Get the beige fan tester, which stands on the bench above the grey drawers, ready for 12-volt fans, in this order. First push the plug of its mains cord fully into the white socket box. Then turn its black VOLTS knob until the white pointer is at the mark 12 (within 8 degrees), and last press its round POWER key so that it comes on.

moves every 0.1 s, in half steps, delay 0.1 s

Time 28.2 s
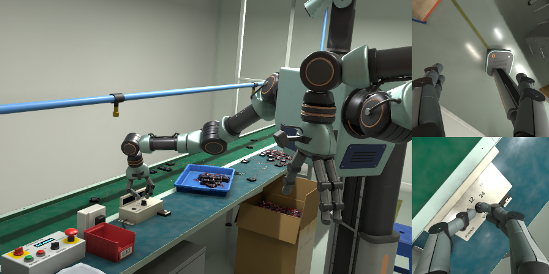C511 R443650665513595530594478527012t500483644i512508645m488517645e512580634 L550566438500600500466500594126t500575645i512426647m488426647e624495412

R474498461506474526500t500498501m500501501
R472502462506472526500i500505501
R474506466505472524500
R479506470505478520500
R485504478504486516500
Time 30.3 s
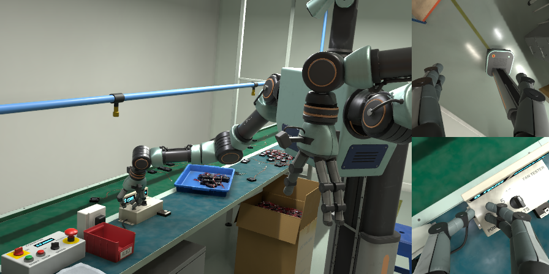C511 R433656653477590536584499554019t500481645i512517646m488517645e524589635 L550567438500600500466499594126t500575645i512426647m488426647e624495412

R503478501t500480500i500520500m500530502
R502452504498502501500m500531501
R502434504t500491500m500515499
R504436500m500499499
R504454498m500492499
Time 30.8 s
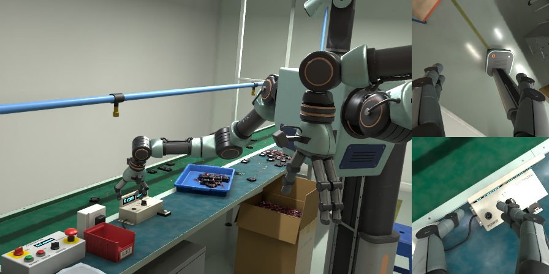C511 R433646653477591535584500554063t500462645i512537646m488546647e525585640 L550566438500600500466500594126t500575645i512426647m488426647e624494412

R502476499m500493500
hold
hold
hold
hold
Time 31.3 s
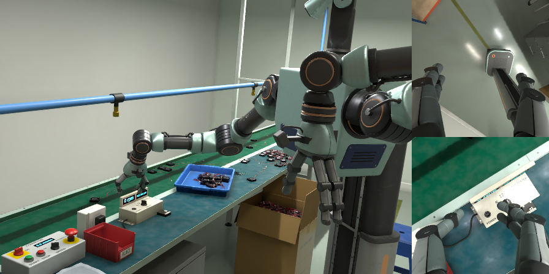C511 R433642653478591535584500554060t500461645i512538646m488538647e525583643 L550566438500600500466500594126t500575645i512426647m488426647e624495412

hold
hold
hold
hold
hold
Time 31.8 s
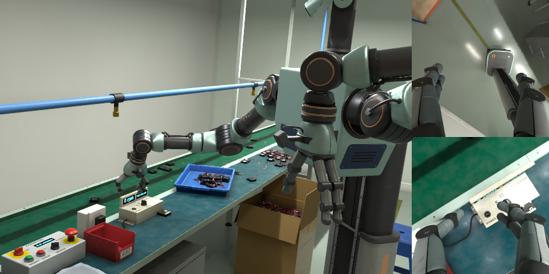C511 R433642653478591535584500554060t500461645i512538646m488538647e525583643 L550566438500600500466500594126t500575645i512426647m488426647e624495412

hold
hold
hold
hold
hold
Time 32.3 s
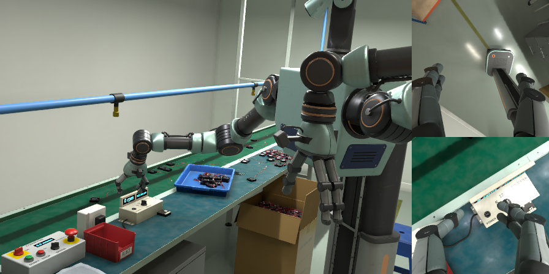C511 R433642653478591535584500554060t500461645i512538646m488538647e525583643 L550566438500600500466500594126t500575645i512426647m488426647e624495412

done
